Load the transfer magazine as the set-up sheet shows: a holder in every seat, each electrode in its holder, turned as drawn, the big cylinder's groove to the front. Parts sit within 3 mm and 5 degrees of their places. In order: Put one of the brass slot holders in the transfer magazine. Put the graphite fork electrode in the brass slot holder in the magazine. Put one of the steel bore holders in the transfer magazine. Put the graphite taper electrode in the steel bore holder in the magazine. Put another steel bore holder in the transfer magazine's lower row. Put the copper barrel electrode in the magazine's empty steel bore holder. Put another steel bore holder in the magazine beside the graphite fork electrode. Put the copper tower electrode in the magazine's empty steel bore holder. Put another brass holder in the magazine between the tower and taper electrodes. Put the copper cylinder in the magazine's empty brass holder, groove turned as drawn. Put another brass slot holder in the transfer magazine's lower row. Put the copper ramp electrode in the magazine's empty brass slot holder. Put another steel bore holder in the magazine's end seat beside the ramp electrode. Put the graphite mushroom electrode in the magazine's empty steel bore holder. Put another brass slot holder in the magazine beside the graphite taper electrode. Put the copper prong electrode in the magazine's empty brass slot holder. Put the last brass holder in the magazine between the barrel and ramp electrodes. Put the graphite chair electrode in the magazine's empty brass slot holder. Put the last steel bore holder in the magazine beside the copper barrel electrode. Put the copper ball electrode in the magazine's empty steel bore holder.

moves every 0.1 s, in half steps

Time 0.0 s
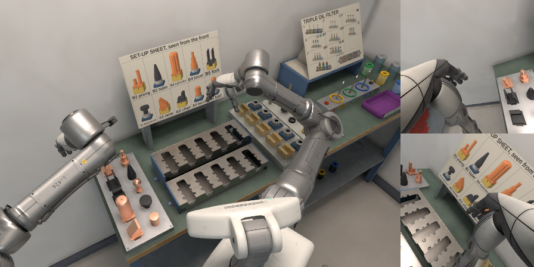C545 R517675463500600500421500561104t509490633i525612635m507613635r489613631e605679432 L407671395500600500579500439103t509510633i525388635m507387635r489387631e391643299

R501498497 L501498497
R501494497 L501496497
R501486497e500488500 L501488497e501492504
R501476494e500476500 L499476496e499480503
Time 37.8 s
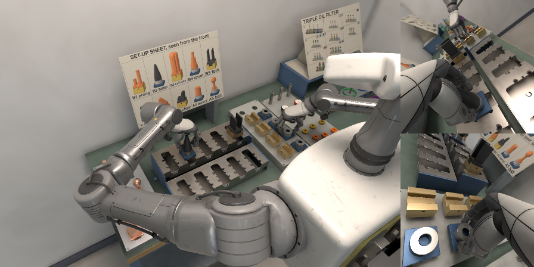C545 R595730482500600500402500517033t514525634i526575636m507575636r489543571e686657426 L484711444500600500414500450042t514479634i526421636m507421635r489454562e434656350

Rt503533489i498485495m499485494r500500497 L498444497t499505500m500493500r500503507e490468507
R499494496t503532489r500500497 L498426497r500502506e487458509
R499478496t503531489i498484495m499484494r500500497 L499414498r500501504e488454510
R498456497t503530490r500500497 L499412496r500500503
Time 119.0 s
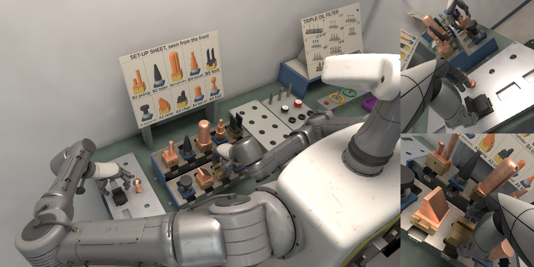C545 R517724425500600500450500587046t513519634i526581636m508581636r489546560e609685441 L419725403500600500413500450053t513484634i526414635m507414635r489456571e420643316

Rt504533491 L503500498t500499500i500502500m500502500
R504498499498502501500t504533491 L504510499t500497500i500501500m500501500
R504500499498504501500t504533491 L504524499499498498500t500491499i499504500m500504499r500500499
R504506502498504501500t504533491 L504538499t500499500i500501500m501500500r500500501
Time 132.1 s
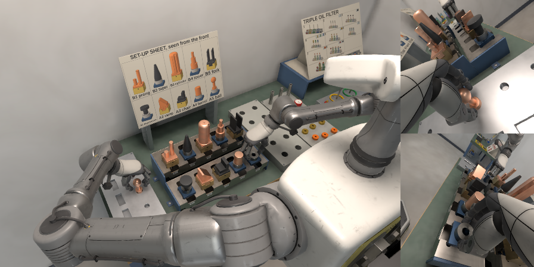C545 R551726444500600500406500467031t515527634i526574635m506574635r489547560e660660446 L436733412501600500413501450038t514477634i526422635m507422635r489456571e423651322

R501492504496500498500t500531490
R501490504493500497500t500531489
R499490503492500495500t500530490
R501492502492500495500t500530490
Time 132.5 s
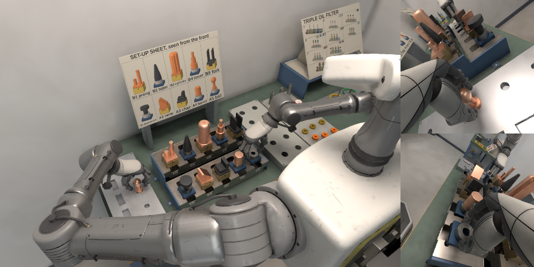C545 R550725444502600495406500467031t515527634i526574635m506574635r489547560e659659447 L436733412501600500413501450038t514477634i526422635m507422635r489456571e423651322

R501494502493500497500t500530490
R501494502495500496500t500530490
Rt500530490
Rt500530490
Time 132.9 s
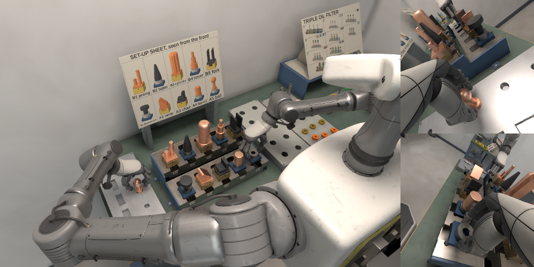C545 R550724445504600492406502467031t515527634i526574635m506574635r489547560e657657449 L436733412501600500413501450038t514477634i526422635m507422635r489456571e423651322

Rt500530490
Rt499530490
R502496496t499530490
R503498493505502504500t499530490
R503500491509502506500t499530490
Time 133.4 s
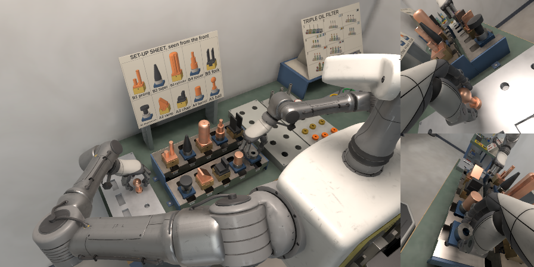C545 R551725444503600494405501467031t515527634i526574635m506574635r489547560e658658448 L436733412501600500413501450038t514477634i526422635m507422635r489456571e423651322

R505502492t499530490
R504502495504500502500t499530490
R501502497t499530490
R501502497t499530490
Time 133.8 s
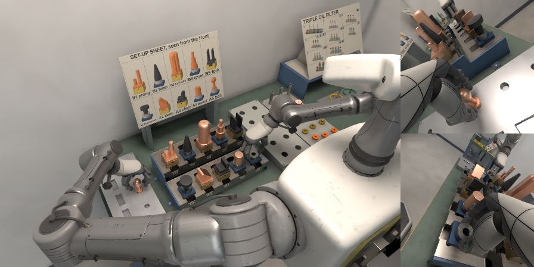C545 R551726444501600497405500468031t515527634i526574635m506574635r489547560e659659447 L436733412501600500413501450038t514477634i526422635m507422635r489456571e423651322

R501504497t499530490
Rt499530490
R502500499t499530490
Rt499530490
Rt499530490
Rt499530490
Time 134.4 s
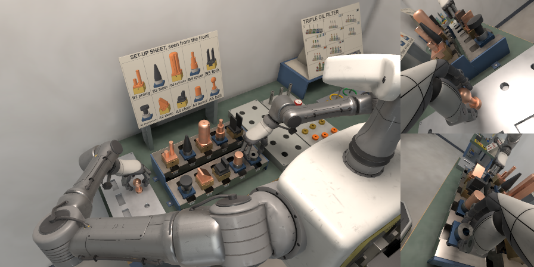C545 R551726444501600497405500468031t515527634i526574635m506574635r489547560e659660446 L436733412501600500413501450038t514477634i526422635m507422635r489456571e423651322

R502502499t499525493i498488497m500488496 Lt500499500i500501500m500501500
R502500499t499510498i499495499m500495499 Lt501495500i500505500m500505500
Rt500499500i500501500m500501500 L502496499t501492500i500508500m500508500
Lt502490500i500510500m500510500
Ri500501500 Lt502490500i500511500m500510500
